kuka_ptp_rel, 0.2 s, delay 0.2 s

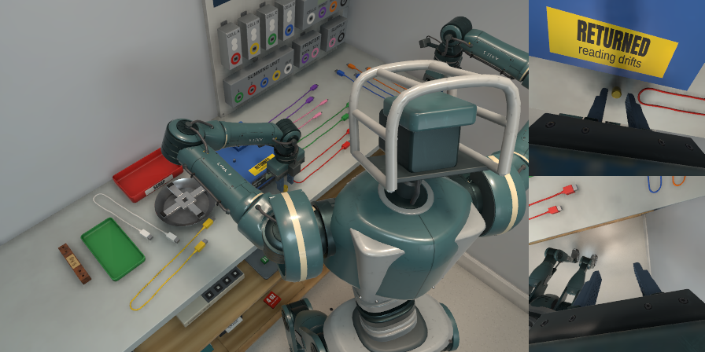R joints 123 59 -111 93 -73 97 3, 463 -343 211, 0 0 -100, 49 -87 -1, 58. L joints 106 35 -119 116 -86 67 106, 391 128 31, 0 0 -100, 49 -87 0, 32. Torso joints 364. Base. Camera -384 357 1003, 64 -14 -76, -23 -97 -2

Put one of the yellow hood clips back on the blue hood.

L: PTP_REL {A1 -0.17, A2 0.04, A3 -0.09, A4 -0.04, A5 -0.21, A6 -0.12, A7 -0.01}
